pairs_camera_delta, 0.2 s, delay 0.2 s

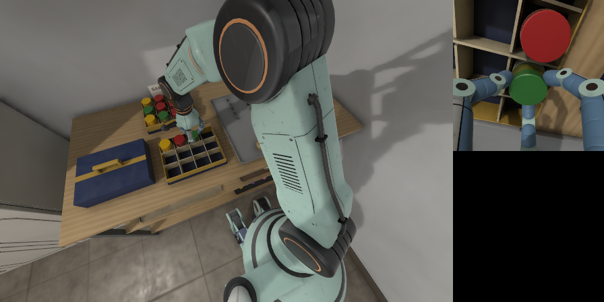R -148 -73 668, 1 49 87, -12 -86 49, 40, tips 0 -28 146, 25 14 146, -23 14 146. Base. Camera 1433, 0 -48 -88

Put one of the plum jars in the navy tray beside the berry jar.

position x=+0 y=+0 z=+0 grip=+12 thumb thumb_x=+0 thumb_y=-8 thumb_z=+0 index index_x=+6 index_y=+4 index_z=+0 middle middle_x=-7 middle_y=+4 middle_z=+0
